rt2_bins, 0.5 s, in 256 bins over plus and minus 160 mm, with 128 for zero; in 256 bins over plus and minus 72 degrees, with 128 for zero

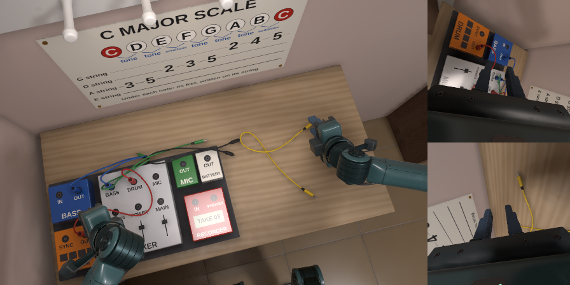R 584 -160 132, 70 1 -71, -71 -13 -70, 26. L 453 427 229, 35 52 -78, 89 7 45, 28. Base. Camera 347 155 1039, 27 -5 -96, -23 -97 -1

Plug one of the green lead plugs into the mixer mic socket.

0 128 128 128 128 128 128 196 166 108 141 98 114 174 191 128 128 128
